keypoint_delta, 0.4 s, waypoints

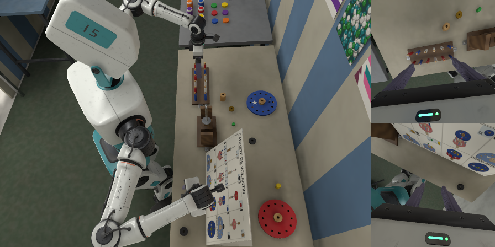R -83 1064 261, -26 93 24, 17 29 -94, 56. L -15 1039 924, 0 100 0, -5 0 -100, 128. Base. Camera 1226, -7 87 49, 100 8 0

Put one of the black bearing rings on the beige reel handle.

R495551438521499511454487511 L500500500 B500500500
